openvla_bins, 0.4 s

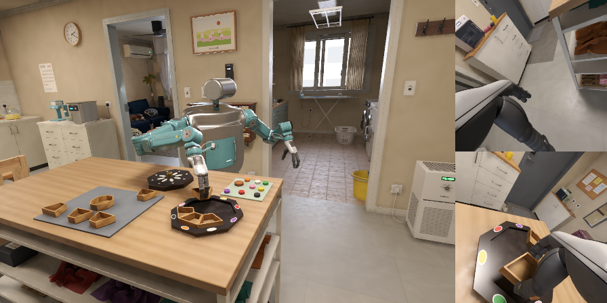R -95 152 963, 4 96 29, 25 27 -93, 54, tips 15 10 124, 21 79 125, 4 79 125. L 388 69 1573, -5 90 43, -48 -41 78, 96, tips 15 12 123, 21 -106 124, 4 -106 125. Base. Camera 1337, -4 -96 -28

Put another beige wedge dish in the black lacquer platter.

126 132 131 128 128 128 104 128 128 128 128 128 128 128 128 128 128 128 128 128 128 128 255 128 128 128 128 128 128 128 128 128 128 128 128
